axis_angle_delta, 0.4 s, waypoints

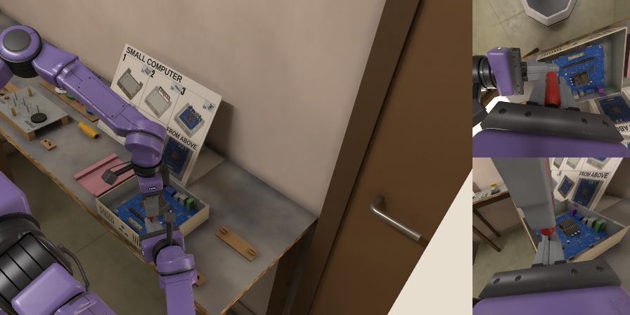R 412 -109 89, 39 87 -31, 91 -41 -1, 4. L 413 -111 155, 0 -2 -100, 51 86 -2, 24. Base. Camera -56 -701 974, 60 45 -66, 65 -75 8

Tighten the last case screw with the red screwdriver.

right position: 0.1 -0.2 0.0; rotation: -0.80 -0.50 -0.33 0.4; gripper: 0.6
left position: 0.0 0.1 0.0; rotation: 0.74 0.14 0.66 1.5; gripper: 3.7
base: 0.0 0.0 0.0
